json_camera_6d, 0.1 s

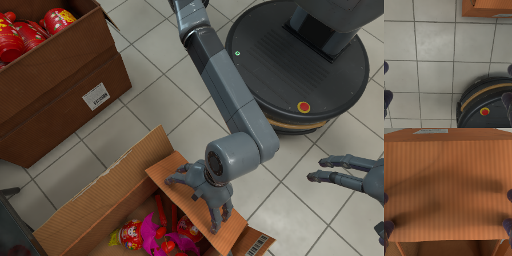R 12 193 702, -23 52 82, 70 67 -23, 151, tips 22 -87 176, 22 87 176, -22 87 176, -22 -88 176. L 334 147 531, -3 36 93, -70 -67 23, 151, tips 22 88 176, 22 -88 176, -22 -88 176, -22 88 176. Camera 1121, 3 -36 -93
{"right": {"position": [0.012, 0.193, 0.702], "rotation": [0.673, -0.523, 0.523, 0.703, 0.672, -0.232], "gripper": 0.151, "thumb": [0.022, -0.087, 0.176], "index": [0.022, 0.087, 0.176], "middle": [-0.022, 0.087, 0.176], "ring": [-0.022, -0.088, 0.176]}, "left": {"position": [0.334, 0.147, 0.531], "rotation": [-0.710, 0.650, -0.272, -0.704, -0.672, 0.232], "gripper": 0.151, "thumb": [0.022, 0.088, 0.176], "index": [0.022, -0.088, 0.176], "middle": [-0.022, -0.088, 0.176], "ring": [-0.022, 0.088, 0.176]}}

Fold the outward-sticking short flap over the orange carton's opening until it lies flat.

{"right": {"position": [-0.012, 0.223, 0.722], "rotation": [0.681, -0.542, 0.493, 0.703, 0.672, -0.233], "gripper": 0.151, "thumb": [0.022, -0.087, 0.176], "index": [0.022, 0.087, 0.176], "middle": [-0.022, 0.087, 0.176], "ring": [-0.022, -0.087, 0.176]}, "left": {"position": [0.334, 0.147, 0.531], "rotation": [-0.710, 0.650, -0.272, -0.704, -0.672, 0.231], "gripper": 0.151, "thumb": [0.022, 0.088, 0.176], "index": [0.022, -0.088, 0.176], "middle": [-0.022, -0.088, 0.176], "ring": [-0.022, 0.088, 0.176]}}
